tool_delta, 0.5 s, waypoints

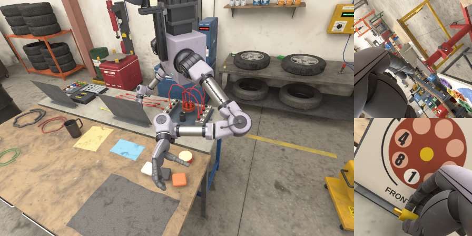R -405 963 1328, 3 98 -20, -40 -17 -90, 11, tips 15 36 124, 22 61 126, 5 63 124, -12 41 57, -27 39 52. L -53 574 401, 63 18 -76, 77 -30 56, 96, tips 15 12 123, 26 -105 124, 5 -106 125, -16 -106 122, -40 -102 103. Base. Camera 1019, -5 61 79, 100 8 0

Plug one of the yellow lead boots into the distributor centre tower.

R536515462477479469489t505529487i498482493m500487494r500502498l500502498 L500500500 B500500500
